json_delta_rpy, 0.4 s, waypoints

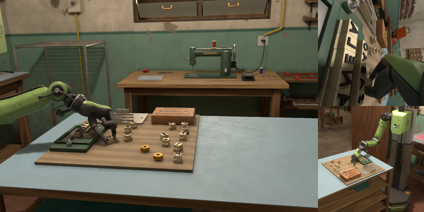R 527 -314 34, 34 -61 -72, 87 50 0, 8, tips 15 29 125, 15 61 125, 7 44 71, -10 41 63. Base. Camera 572 -1284 407, 12 95 -27, 99 -14 -3

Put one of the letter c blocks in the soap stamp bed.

{"arm": {"position": {"x": 2.9, "y": -1.2, "z": 0.3}, "rotation": {"roll": 16.4, "pitch": 8.8, "yaw": -20.1}, "grip": 0.00, "thumb": {"thumb_x": 0.4, "thumb_y": 4.1, "thumb_z": 0.0}, "index": {"index_x": 0.3, "index_y": -3.6, "index_z": -1.0}, "middle": {"middle_x": -0.1, "middle_y": -0.5, "middle_z": 0.3}, "ring": {"ring_x": 0.0, "ring_y": 0.0, "ring_z": 0.5}}}
